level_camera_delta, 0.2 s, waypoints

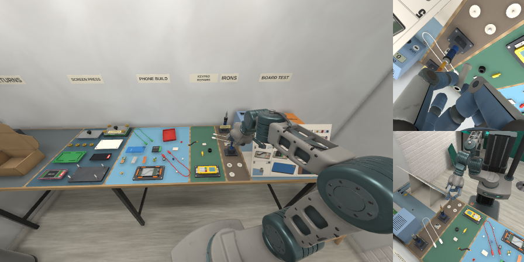R 211 476 520, 0 85 53, -100 0 0, 9, tips 0 -13 158, -23 0 98, 0 15 158, -41 0 157. Camera 1499, 0 63 78, 100 0 0

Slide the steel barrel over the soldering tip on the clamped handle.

R508454536500505500491t500506498i500500500m500491496r500500500
